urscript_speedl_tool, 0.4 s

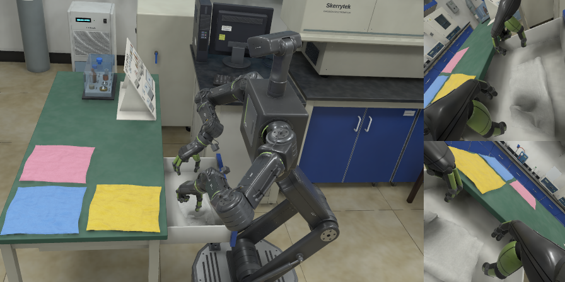R -1 1129 1484, 1 100 0, -97 1 -26, 59, tips 15 10 124, 23 84 125, 6 84 125, -10 40 67, -22 39 60. L 20 1134 1281, 0 100 0, 76 0 -65, 60, tips 15 -10 125, 24 -84 125, 6 -85 125, -10 -41 66, -21 -39 59. Base. Camera 1918, 5 55 84, 100 -9 0

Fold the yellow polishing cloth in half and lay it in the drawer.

speedl(in_tool([0.001, 0.020, -0.026, 0.00, 0.00, 0.00]), a=5) # right
rq_move(85) # right
set_thumb([0.000, -0.005, 0.000]) # right
set_index([0.000, 0.005, 0.000]) # right
set_middle([0.000, 0.005, 0.000]) # right
set_ring([0.000, 0.000, 0.000]) # right
set_little([0.000, 0.000, 0.000]) # right
speedl(in_tool([-0.016, -0.011, -0.041, 0.01, -0.01, -0.57]), a=5) # left
rq_move(83) # left
set_thumb([0.000, 0.004, 0.000]) # left
set_index([0.000, -0.007, 0.000]) # left
set_middle([0.000, -0.006, 0.000]) # left
set_ring([0.000, 0.000, 0.000]) # left
set_little([0.000, 0.000, 0.000]) # left
set_base([0.000, 0.000, 0.000])
